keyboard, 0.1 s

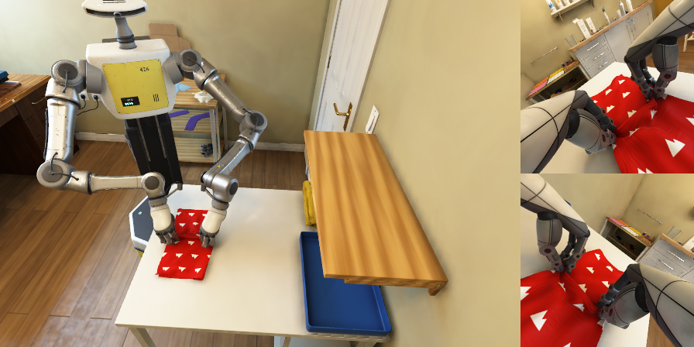R -300 898 641, 13 99 0, 23 -3 -97, 0, tips 17 41 135, 26 54 136, 7 57 135, -11 52 131. L -172 899 638, -12 99 1, 28 3 96, 0, tips 18 -44 134, 26 -58 137, 6 -63 135, -11 -54 132. Base. Camera 1697, 2 65 76, 100 -4 0

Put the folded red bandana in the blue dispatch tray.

R> r5 k1 L> d1 r5 k1 thumb 0 -1 0
